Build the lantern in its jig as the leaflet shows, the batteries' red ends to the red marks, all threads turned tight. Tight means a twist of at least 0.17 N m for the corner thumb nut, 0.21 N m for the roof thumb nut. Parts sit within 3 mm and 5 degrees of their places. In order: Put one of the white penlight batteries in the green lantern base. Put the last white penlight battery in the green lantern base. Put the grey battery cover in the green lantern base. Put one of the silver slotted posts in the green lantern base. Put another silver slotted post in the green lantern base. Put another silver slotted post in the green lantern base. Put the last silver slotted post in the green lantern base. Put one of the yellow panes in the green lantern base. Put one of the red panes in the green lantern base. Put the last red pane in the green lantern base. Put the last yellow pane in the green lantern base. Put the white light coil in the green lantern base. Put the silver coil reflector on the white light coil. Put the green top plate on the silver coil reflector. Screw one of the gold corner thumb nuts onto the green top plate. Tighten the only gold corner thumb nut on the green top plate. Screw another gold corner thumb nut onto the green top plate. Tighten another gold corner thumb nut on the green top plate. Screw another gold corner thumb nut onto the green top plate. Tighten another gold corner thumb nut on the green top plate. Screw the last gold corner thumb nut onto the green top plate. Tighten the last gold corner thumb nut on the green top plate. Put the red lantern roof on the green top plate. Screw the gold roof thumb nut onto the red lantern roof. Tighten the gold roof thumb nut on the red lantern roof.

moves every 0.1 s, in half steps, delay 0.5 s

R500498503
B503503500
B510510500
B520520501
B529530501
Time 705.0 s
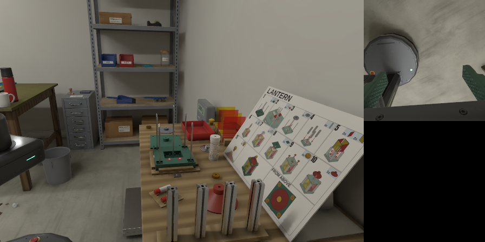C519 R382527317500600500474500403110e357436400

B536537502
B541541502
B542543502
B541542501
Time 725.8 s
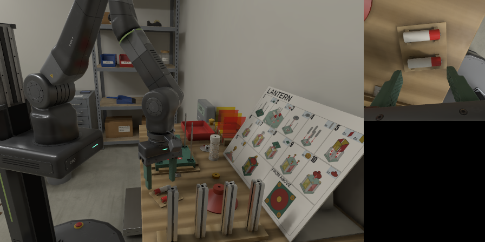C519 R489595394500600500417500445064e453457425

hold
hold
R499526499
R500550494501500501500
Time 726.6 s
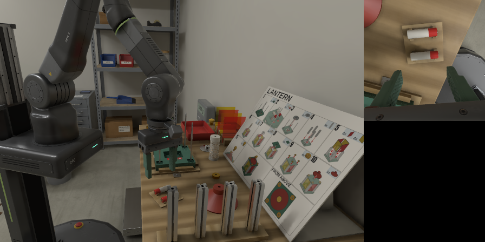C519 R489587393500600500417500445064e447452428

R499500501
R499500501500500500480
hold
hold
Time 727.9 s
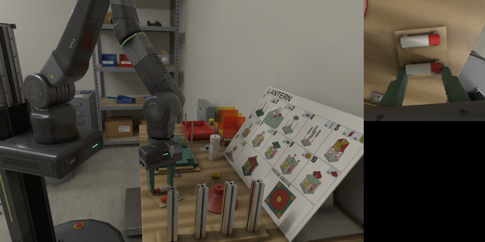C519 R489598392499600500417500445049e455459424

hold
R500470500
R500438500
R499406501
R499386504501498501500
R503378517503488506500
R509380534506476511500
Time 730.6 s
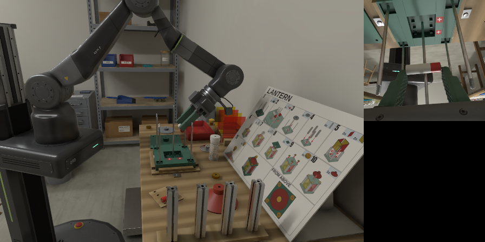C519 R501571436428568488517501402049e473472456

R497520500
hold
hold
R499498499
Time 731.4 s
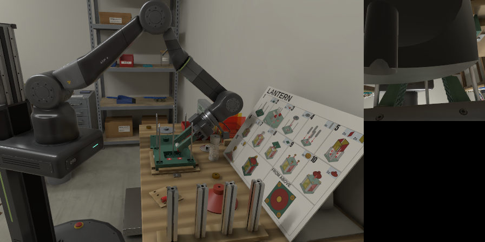C519 R499585436425564487517500402049e480482456

R497522497
R499518499
R499514499
R497514500
R497512500
hold
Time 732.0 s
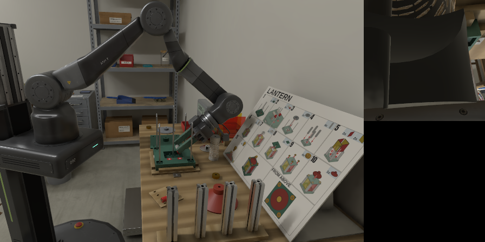C519 R499588436424564486518499402049e481483456

hold
R496496499
R496486499
R496478499
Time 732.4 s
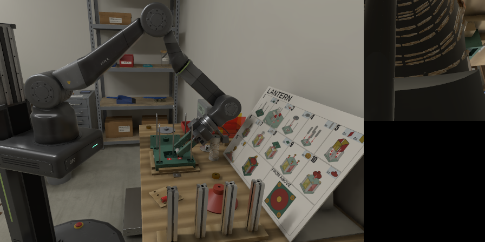C519 R500591436427567486519499402049e481484456

R497478500
hold
R497494500
R497498500
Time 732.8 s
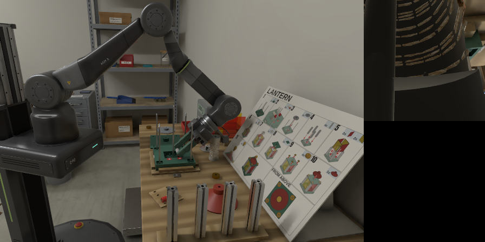C519 R500590436426566485519499402049e481484456

hold
hold
hold
hold
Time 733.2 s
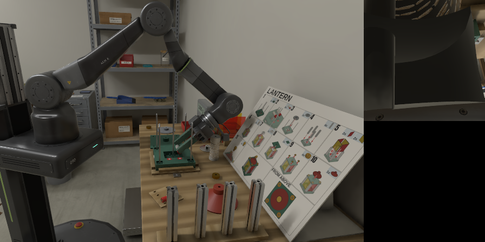C519 R500587436425564485518499402049e480483456

hold
R497500497
hold
R499498499
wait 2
R499508501501502499500
R499514501
R500516500
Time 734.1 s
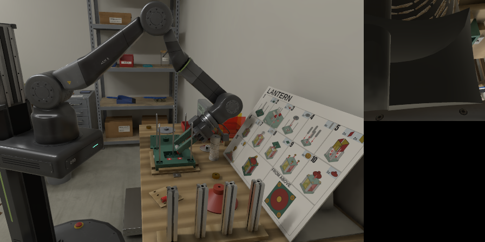C519 R499587436425564485518499402049e480483456

R500512500
R497512500
R497512500
hold
hold
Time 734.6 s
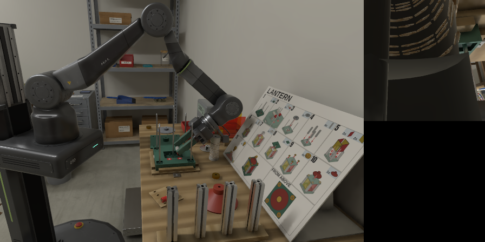C519 R500589436425564486517500402049e481484456

R497504500
hold
hold
hold
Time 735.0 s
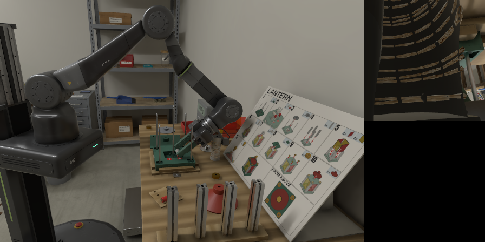C519 R500591436425564486517499402049e482486456

R497502500501500499510
R497502500501500499508
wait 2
R496498499
R496486499
R493474499
R494480500
R497492500
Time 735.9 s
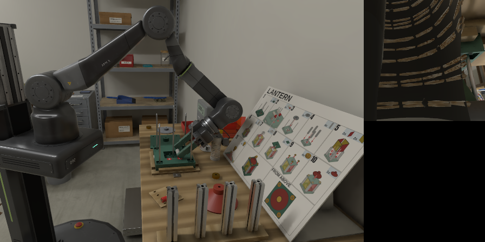C519 R500591436425564486518500402059e482486456

R499498499
R499498499500500500467
hold
hold
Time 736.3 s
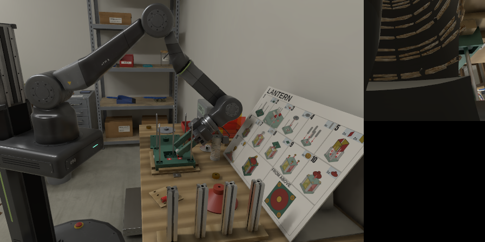C519 R499589436425565487517500402057e481483456

hold
hold
hold
R499500499
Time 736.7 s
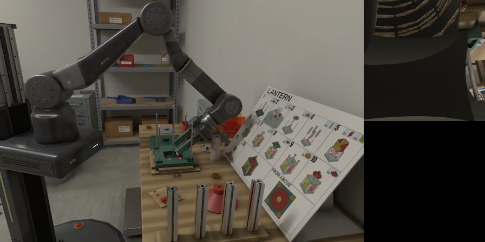C519 R499588436425565487517500402057e480483456

R497510500
R496518499
R496518499
R499516499
R499518499
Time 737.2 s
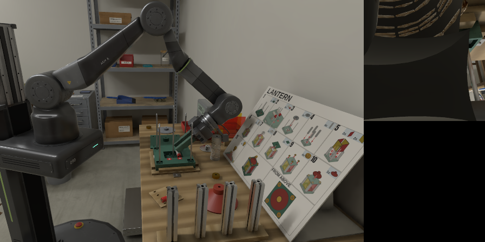C519 R499588436425565487517500402024e480483456

R499520499
R500524500
R503524500
R504524501
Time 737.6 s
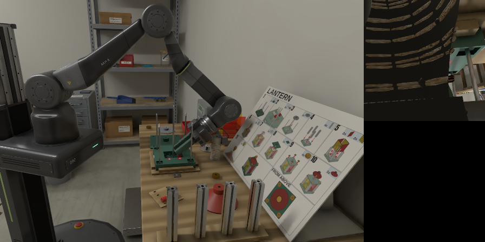C519 R498591436425564487517500402024e482485456

R504524501
hold
hold
hold
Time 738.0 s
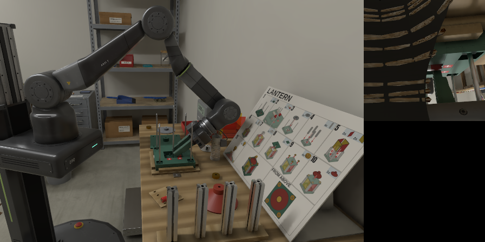C519 R497592436424563486518500402024e483486456

hold
hold
R507508501
R507498501
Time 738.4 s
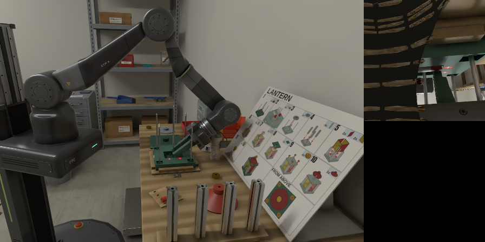C519 R497592435423562486518500402024e483487456

R507486501
R508480503
R504492501
R500510500
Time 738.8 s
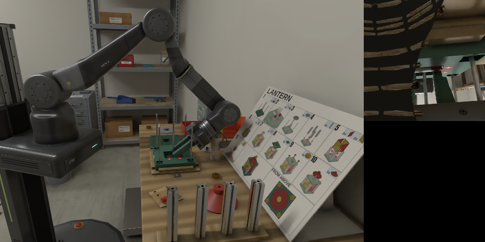C519 R497592435422562486518500402024e483487456

R499518499
R499520499
R499526499
R500526500
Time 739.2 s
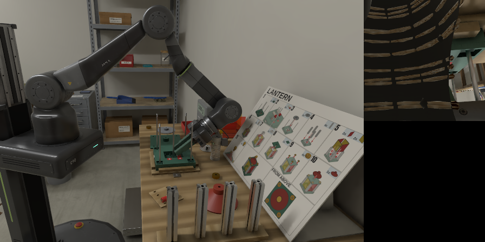C519 R499590436424563486518500402024e482485456

hold
hold
R503506500
R503490500
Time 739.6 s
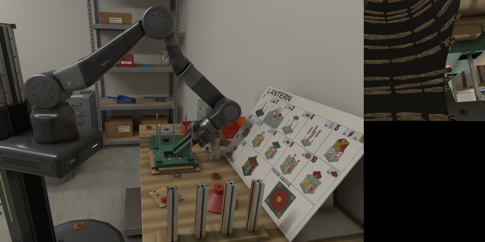C519 R498593436424564486518500402024e483487456

R504464501
R506440500
R504424501
R506418500501500496500
